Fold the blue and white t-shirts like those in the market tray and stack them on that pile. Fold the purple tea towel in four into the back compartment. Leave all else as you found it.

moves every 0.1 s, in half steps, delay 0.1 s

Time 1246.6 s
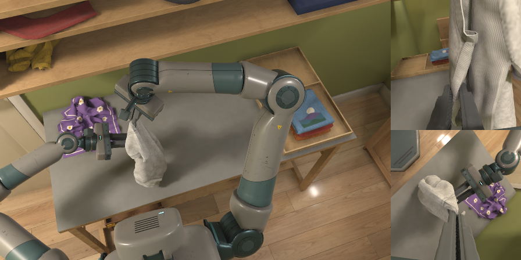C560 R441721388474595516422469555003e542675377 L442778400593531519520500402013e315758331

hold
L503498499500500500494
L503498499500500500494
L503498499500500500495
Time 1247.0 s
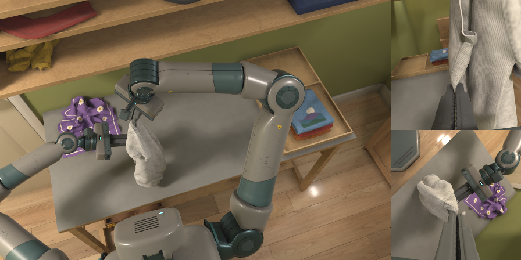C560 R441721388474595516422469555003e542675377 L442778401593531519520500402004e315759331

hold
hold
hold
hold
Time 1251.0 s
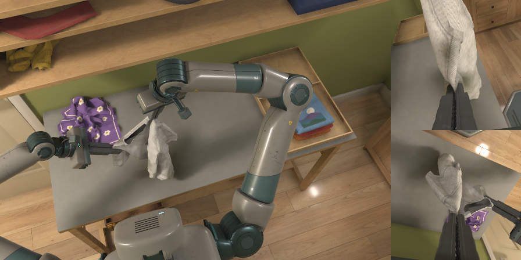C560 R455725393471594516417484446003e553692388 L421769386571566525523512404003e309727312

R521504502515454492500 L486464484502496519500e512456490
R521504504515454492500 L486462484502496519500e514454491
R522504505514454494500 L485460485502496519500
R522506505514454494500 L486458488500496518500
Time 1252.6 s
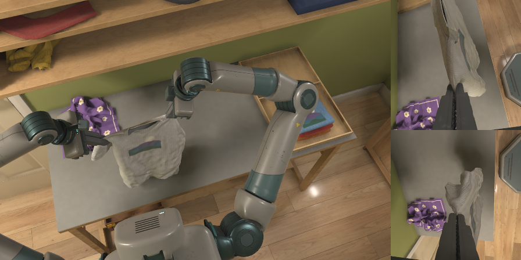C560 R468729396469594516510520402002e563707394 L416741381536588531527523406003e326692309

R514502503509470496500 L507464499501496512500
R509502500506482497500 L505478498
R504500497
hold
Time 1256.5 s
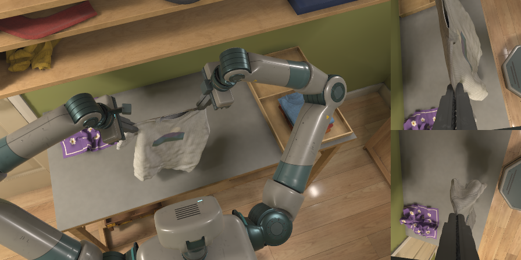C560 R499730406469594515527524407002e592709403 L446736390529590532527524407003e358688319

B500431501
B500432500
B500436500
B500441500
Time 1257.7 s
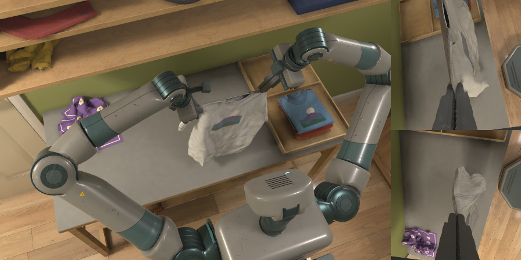C560 R543730419469594515527524407002e637709417 L490736404530590532527524407003e403688332

hold
hold
hold
hold
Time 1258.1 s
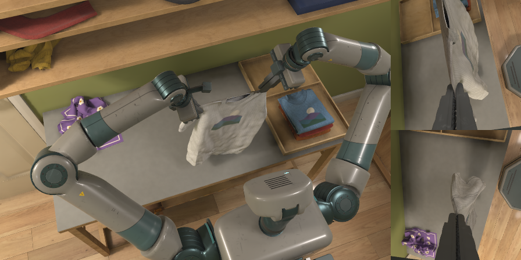C560 R544730420469594515527524407002e637709417 L491736404529590532527524407003e403688332

hold
hold
hold
hold
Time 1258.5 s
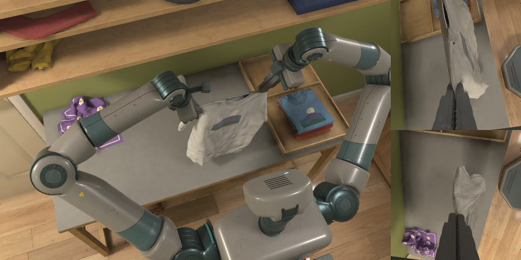C560 R543730420469594515527524407002e637709417 L491736404529590532527524407003e403688332

hold
hold
hold
hold
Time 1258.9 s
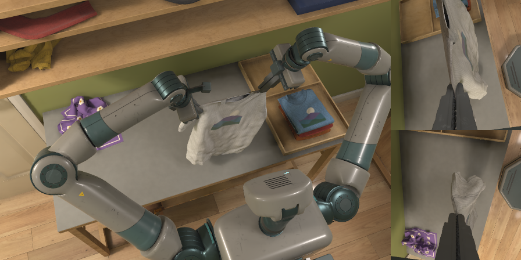C560 R543730420469594515527524407002e637709417 L491736404529590532527524407003e403688332

hold
hold
hold
hold
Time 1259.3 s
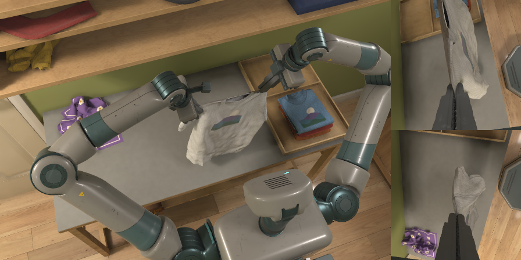C560 R544730420469594515527524407002e637709417 L491736404529590532527524407003e403688332

hold
hold
hold
hold
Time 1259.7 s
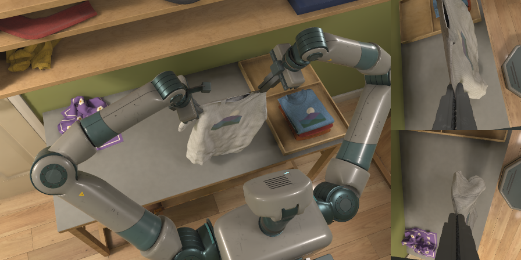C560 R544730420469594515527524407002e637709417 L491736404529590532527524407003e403688332

hold
hold
hold
hold
hold
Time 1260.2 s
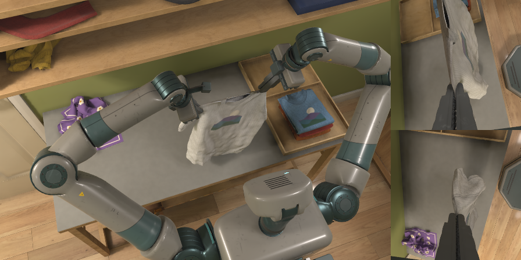C560 R544730420469594515527524407002e637709417 L491736404529590532527524407003e403688332

hold
hold
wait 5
B499500500
B491500500
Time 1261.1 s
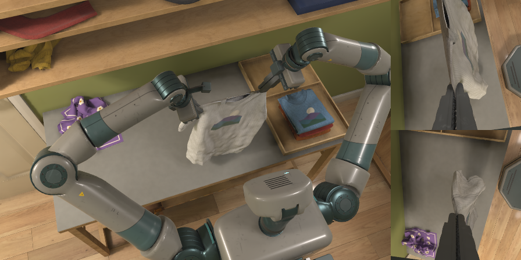C560 R544730420469594515527524407002e637709417 L491736404529590532527524407003e403688332

B477500500
B467500501
B468500501
B480500500
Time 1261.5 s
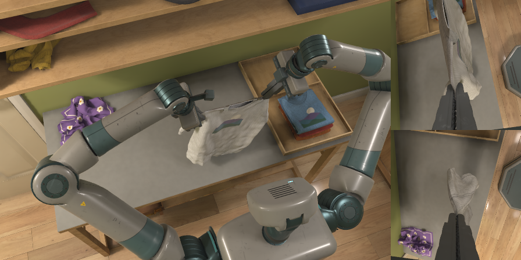C560 R546730410469594515527524407002e639709410 L494736395529590532527524407003e406688325

hold
hold
hold
hold
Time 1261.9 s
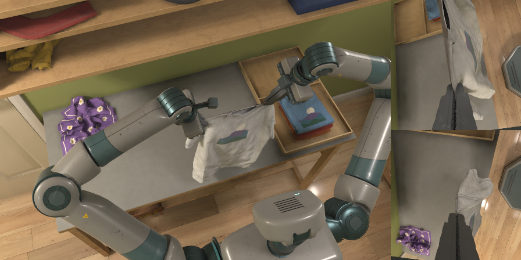C560 R547730408469594515527524407002e641709405 L494736392529590532527524407003e407688320

hold
hold
hold
hold
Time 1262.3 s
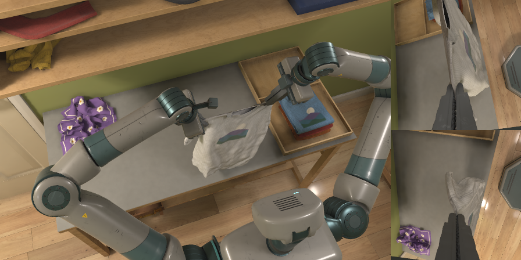C560 R547729407469594516527525407002e641709405 L495735391529590533527525407003e407688320

hold
hold
hold
hold
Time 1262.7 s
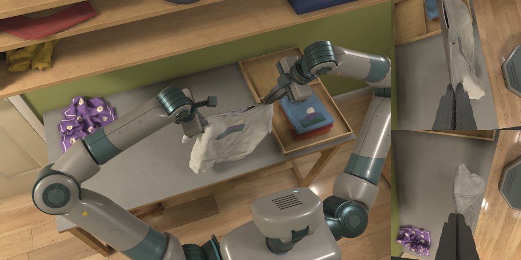C560 R547730408469594515527524407002e641709405 L494736392529590532527524407003e407688320

hold
hold
hold
R487500507506500501500 L486500509505500503500
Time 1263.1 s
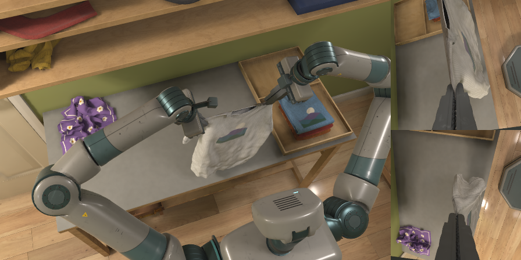C560 R547730408469594515527524407002e641709405 L494736392529590532527524407003e407688320

R473500517514500503500 L472500519512498506500
R448502534525502504500 L448502536523498512500
R429504549533502506500 L431504550532496517500
R419506560539502507500 L420506562537496519500e477516475
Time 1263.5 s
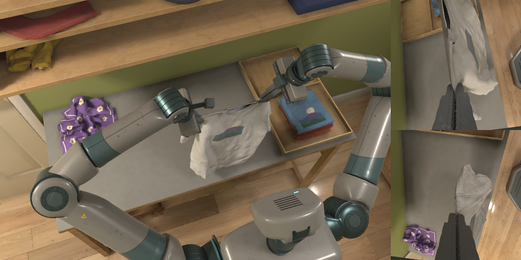C560 R541730412467591525526534410002e636708407 L488736397525588541527535410003e405690318

R420508567543502509500 L418506568539494520500e478516477
R425506571545502510500 L425506571539494520500e481516484
R433506573546502511500 L430504574541494521500e484518492
R442506578545502510500 L442506578540494523500e487518502
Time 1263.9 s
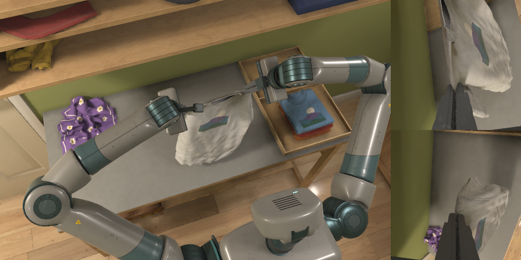C560 R528732424465582546523555420002e629708410 L476738409514579559524555420003e401692315

R450506580545502510500 L449506582541494521500e492516512
R458508584545504510500 L457506583541494521500e497516523
R465508585545504510500 L464506587541494521500e501518532
R470508588544504511500 L470506588542492519500e504522545
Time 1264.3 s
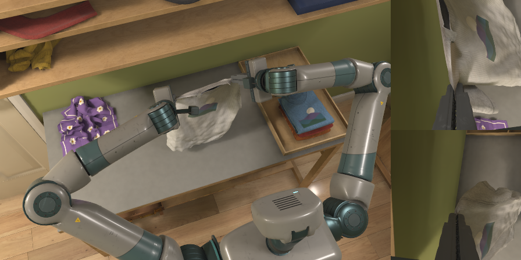C560 R521734438462567564519574435002e626711413 L468739423503565576519574436003e400695317

R474508590544504511500 L474508590542492519500e505528555
R474508593545504512500 L475506591543492518500e504534561
R474510593545504510500 L476508594541492517500
R474510594543504509500 L474506594539492516500
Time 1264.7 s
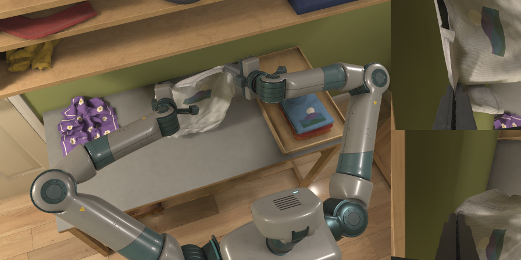C560 R516736453461547579513588454002e624718416 L463741438494546588513588455003e401699325

R472508598538504509500e480552521 L472506598536492514500
R470508606534504509500e481548519 L470504606532494512500
R468508605528504508500e476548519 L470506606527496509500
R476516580 L476516580519498507500
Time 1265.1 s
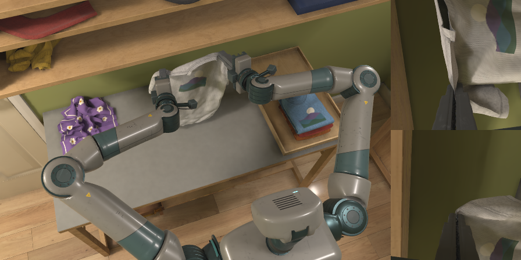C560 R511737470461530587509595471002e621726419 L458742455488530595508595471003e403707337

R488528545508502502500 L486530545508498502500
R502540501492500498500 L500542500492498498500
R511546470479500493500 L509548469479500493500e506492501
R520550445467500490500 L518550444467500490500
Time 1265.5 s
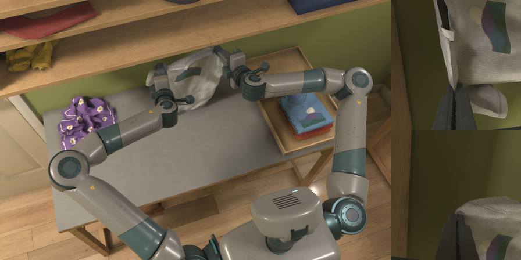C560 R510743474462531587509595471002e620730420 L457748459487530594509595471003e403711340

R523548431459502488500 L523550431459500488500
R524550424457502487500 L523552426456498489500
R523550422455502486500 L523554426455498488500
R523554422456502484500e493480496 L524554424456498489500
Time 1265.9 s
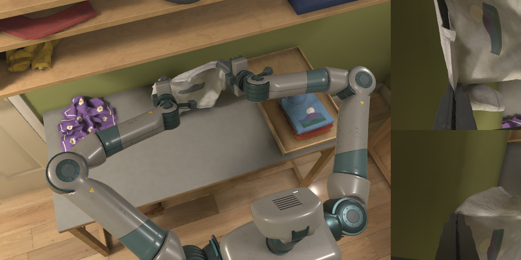C560 R513751463465552578514585450002e620727419 L460757448489551585514586451003e404705337

R525554421456502484500 L524554424456498489500
R525556421458502485500 L524554423456498489500e512476495
R525556418461502484500 L524556423457498491500e513480500
R525560418461502484500 L524558423457498491500e512486504
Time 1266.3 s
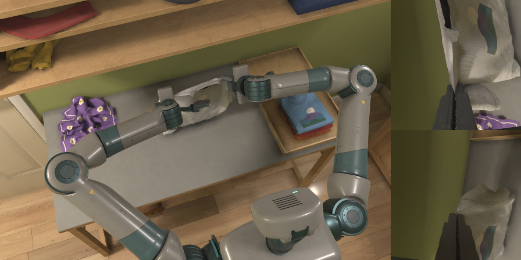C560 R517761451471571564520570432002e620725419 L464766436492570571520571432003e405701335

R525560418461504484500 L524560423459498492500e510494507
R526562419461504484500 L524560424460498490500e508502511
R525564418461502484500 L524562423460498490500e506506514
R525566421464502486500 L524562424462498491500
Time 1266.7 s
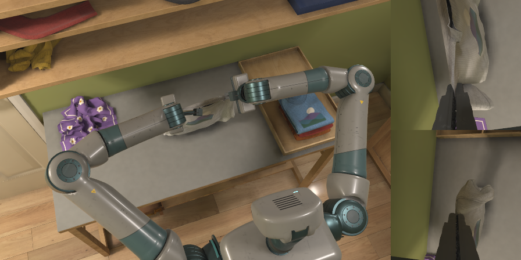C560 R521771438478585548524552418002e618726420 L467776424495584553523553418003e406701336

R525566421469502486500 L524564424465498493500
R524568423472502488500 L524566424469498495500
R524568423474502489500 L524566424472498497500
R524568423474500489500 L523566426474498498500e506516523
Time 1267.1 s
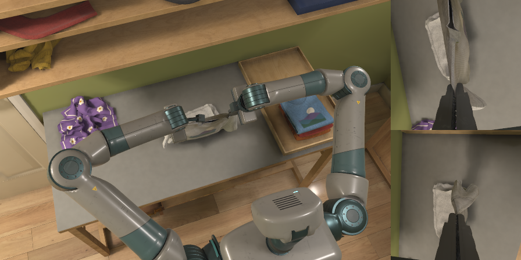C560 R524782425484593534526537411002e617729421 L471787412497593537526537411003e406703338

R524568423476500490500 L523568426474498498500e506518523
R524570424477500488500 L522570428474500498500e507520526
R523570426477502488500 L521570430472500497500
R522572428477502488500 L520570431472500497500
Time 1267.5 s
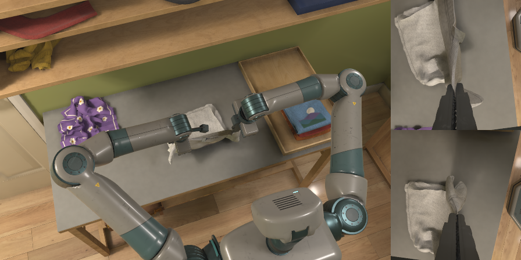C560 R527792415489597523527525407002e616733422 L474797402498597525527525407003e407705341

R522572428476502490500e489542508 L520572431474498498500
R521576430478500491500e494544508 L521572434479498498500
R523576431481500493500 L521572434481498497500
R522578432486500493500 L520572436486500497500
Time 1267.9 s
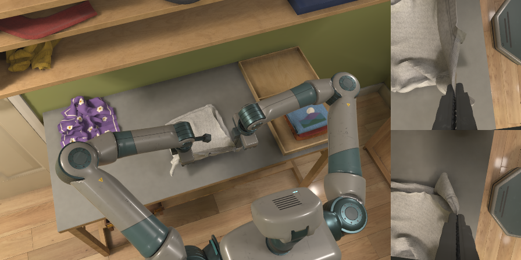C560 R531806402495599509528510404002e614741424 L477810390499599511528511405003e408711347

R521578434489500494500 L519576438488500498500e504540531
R518580435491500495500 L518578439489500499500e508540533
R519582438491500495500 L519578442491500500500
R520584440490500497500 L518578444491500500500
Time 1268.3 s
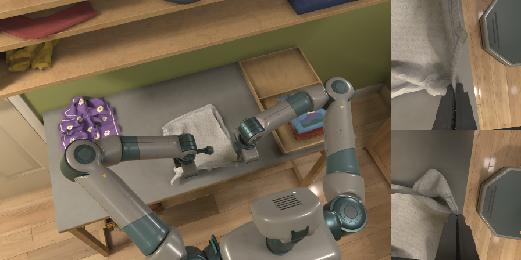C560 R534819392499600504528504404002e611750425 L480823381499600504528504404003e409717352

R518586444490500497500 L517576450492500498500
R515588449 L515576454
R512588455 L512574459
R512576464 L510562467
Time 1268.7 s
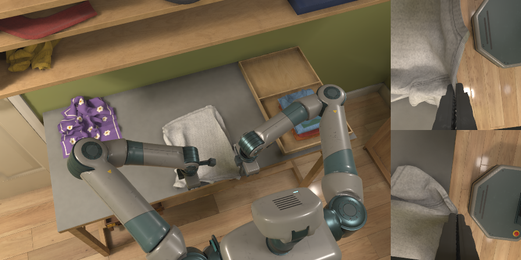C560 R536833384500600500528500404002e610762425 L482835373500600501528501404003e410726357

R509560473e494546495 L508546475
R507536483e499524497 L506526485
hold
hold
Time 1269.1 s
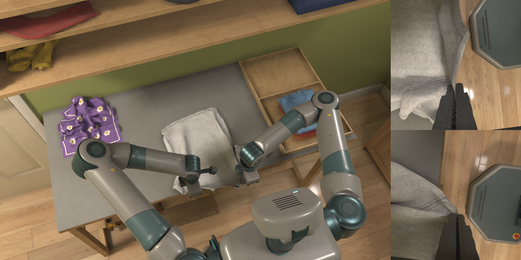C560 R537841381500600500528500404002e609767424 L483841370500600501528501404003e410731359

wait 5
L500500500
hold
hold
hold
hold
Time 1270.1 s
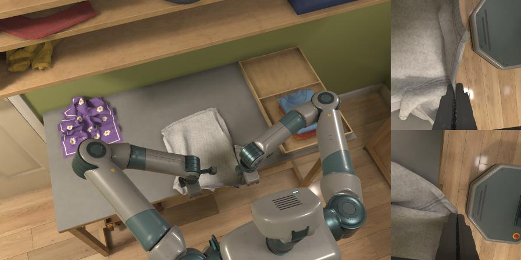C560 R537841380500600500528500404002e609767424 L483842370500600501528501404003e410732359

R501498498501500498512 L499498497500500500511
hold
hold
L501498498
R501500498500500500512 L501498498500500500512
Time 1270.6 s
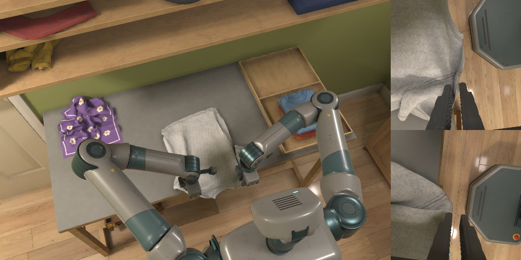C560 R537841380500600500528500404014e609767424 L482842370500600501528501404014e410732359

R502500496 L502498496
R501500494500500500504 L503498495500500500504
R501498494
R502494492 L504494493
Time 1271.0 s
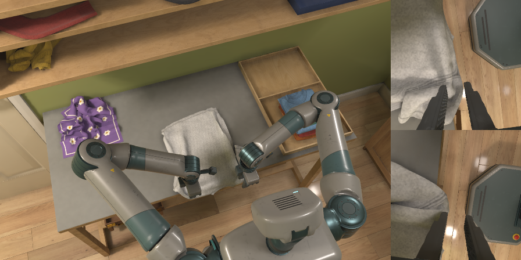C560 R537842380501600500528500404030e608767424 L483842370500600501528501404030e410732359

R502482492 L502484492
R503466490 L503466490e502468492
R502436492502498501500 L503436490
R502416496502494501503 L503416495500494500503
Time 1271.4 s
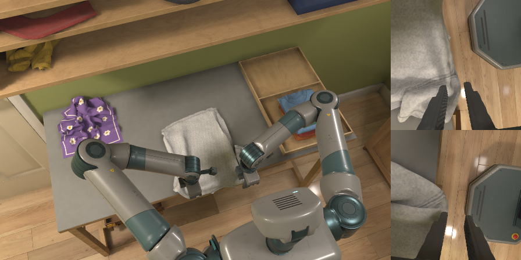C560 R537839379500600500528500404030e608764425 L483839369500600501528500404030e410727358

R498420508502480501500 L499420506500480500500
R494440524503466499500 L493440517502466501500
R488462550503456499500 L486460536503456499500
R481470571503452499500 L478470552504452500500
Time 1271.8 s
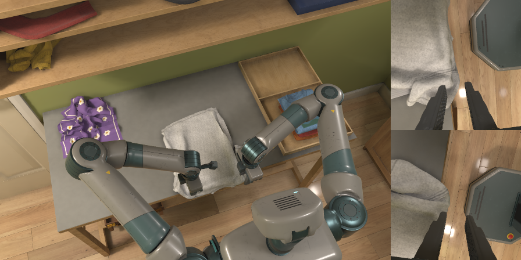C560 R537827381500600501539501408033e608756425 L482827370500600501539501408033e409719353

R477476592505452498500 L471476568504452500500
R472478607505450498500e520476497 L468478578504452500500e497490489
R469482617507450499500e514480498 L466482588504452500500e500494496
R467484625504450500500e510484498 L464484592504450500500e503494499
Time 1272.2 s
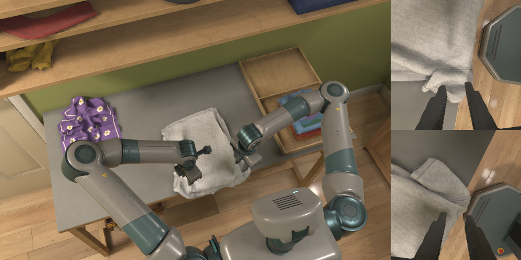C560 R533823396500600503562502422033e612752425 L478823381500600503562503422033e408718351

R467486625506450501500 L460488594504450500500
R468490623506450501500 L461490592504450500500
R470492615506450501500 L464494587504450500500
R471496609506452501500 L466496584505452498500
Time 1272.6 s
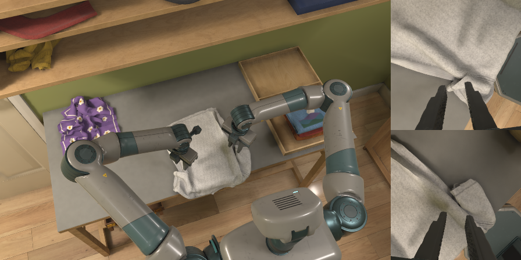C560 R528821416499600505582504442033e612751425 L472821397499600505581504442033e408718351

R472500602504452500500 L468500578504452497500e508510515
R472504598507452499503 L468502578505452496503
R474506594507450499500 L469506576505450496500
R474510594506450501500 L469510576505450494500
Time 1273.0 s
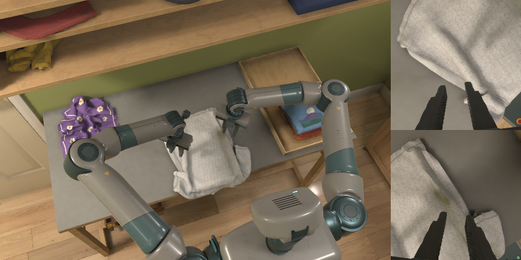C560 R524821431498600506593504463034e610751425 L467822408499600506593503463035e409720353

R474514594504450500500 L468514578505450494500
R474516594504450500500 L468516578505452494500e515528528
R473520592504450500500 L468520578504452493500e518528530
R473522592506452501500 L468524578503452495500
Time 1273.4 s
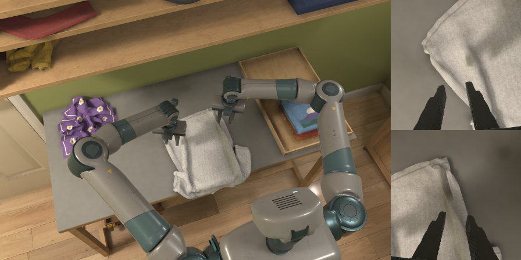C560 R519824449496600508600505494036e604754425 L462824423501600508600500493036e411724357

R473526592506452501500 L467526580503450495500
R475528588506454501500 L471528577505452496500
R479526575504460500500 L473524565505460496500
R483520554504470500500 L481520549505470496500
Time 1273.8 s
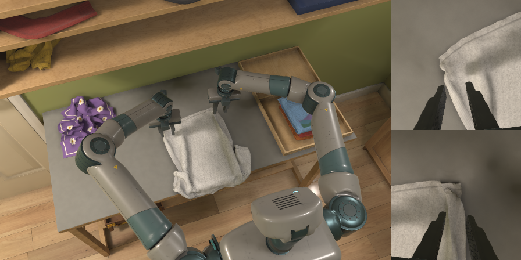C560 R515828464493599508598505520036e597757426 L457829436502600509598496521036e415730362

R491510531504482500500 L488510528504482497500
hold
hold
hold
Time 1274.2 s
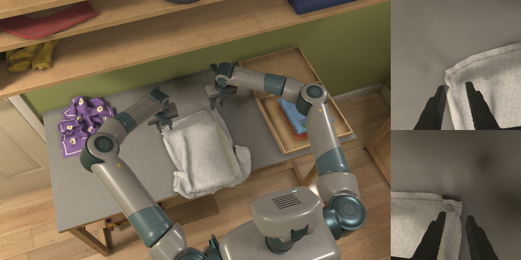C560 R513830469493599509595504531036e595758426 L455831441502599511595494531036e416732364

R500500500500500500500 L501500498
R499508502 L499506502
R498516504498500499500 L496516503498498499500
R499532506496500500500 L493530505496496498500
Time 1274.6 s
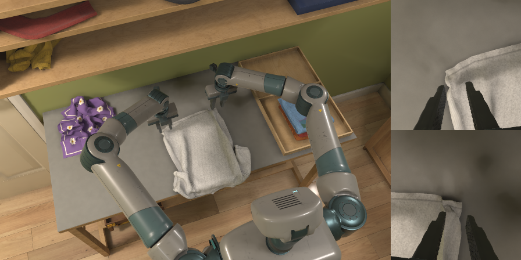C560 R513831470493599509595504531036e594758426 L455832441502599511595494531036e416733364

R497544510494498499497 L491544509496492498497e516534522
R498554512 L488552510496492500500
R497556514494500499500 L489554512496492500500
R499548511 L491544509496494498500
